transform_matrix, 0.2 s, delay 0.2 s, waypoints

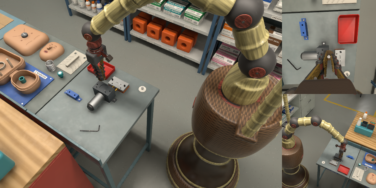R 689 94 126, 0 0 -100, -17 -99 0, 12. Base. Camera 197 716 1017, 23 -54 -81, -92 -39 -1
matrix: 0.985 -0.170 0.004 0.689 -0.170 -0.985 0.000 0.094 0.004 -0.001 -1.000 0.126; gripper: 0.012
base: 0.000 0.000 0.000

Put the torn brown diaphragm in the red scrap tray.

matrix: 0.986 -0.167 0.000 0.749 -0.167 -0.986 -0.002 0.006 0.001 0.002 -1.000 0.101; gripper: 0.008
